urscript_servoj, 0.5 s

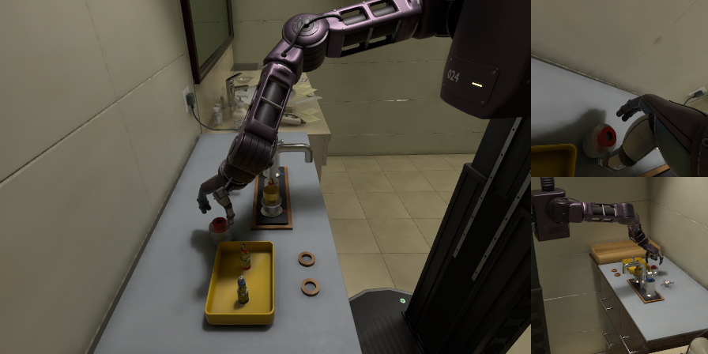R joints 83 2 -126 65 -119 69 -58, 584 -25 908, 0 0 -100, 76 -65 0, 62, tips 13 2 104, 20 76 106, 5 77 105, -8 34 55, -18 33 50. Torso joints 775. Base. Camera 503 477 1321, -5 -84 -54, -100 8 -3
servoj([1.4564, 0.0295, -2.2028, 1.1355, -2.0720, 1.2095, -1.0101])
rq_move(59)
set_thumb([0.013, 0.002, 0.104])
set_index([0.020, 0.076, 0.106])
set_middle([0.005, 0.077, 0.105])
set_ring([-0.008, 0.034, 0.055])
set_little([-0.018, 0.033, 0.050])
set_torso([0.775])
set_base([0.000, 0.000, 0.0000])

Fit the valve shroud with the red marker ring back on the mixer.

servoj([1.4305, 0.0165, -2.2097, 1.0993, -2.0769, 1.1940, -1.0170])
rq_move(58)
set_thumb([0.012, 0.002, 0.104])
set_index([0.020, 0.077, 0.105])
set_middle([0.006, 0.077, 0.105])
set_little([-0.017, 0.033, 0.049])
set_base([0.000, 0.000, 0.0002])
